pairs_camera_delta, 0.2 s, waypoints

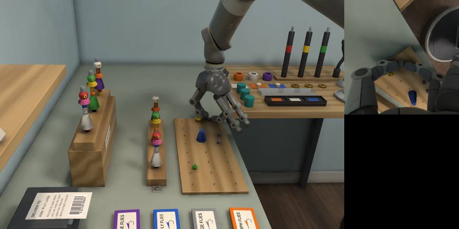R 129 15 1139, -2 89 45, 80 29 -53, 12, tips 0 -19 158, 30 124 157, 0 16 160, -30 125 157. Camera 538, 2 -89 -45

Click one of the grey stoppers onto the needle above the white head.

position x=+0 y=+0 z=+0 grip=-7 thumb thumb_x=+0 thumb_y=+3 thumb_z=+0 index index_x=+0 index_y=+0 index_z=+0 middle middle_x=+0 middle_y=-5 middle_z=+0 ring ring_x=+0 ring_y=+0 ring_z=+1
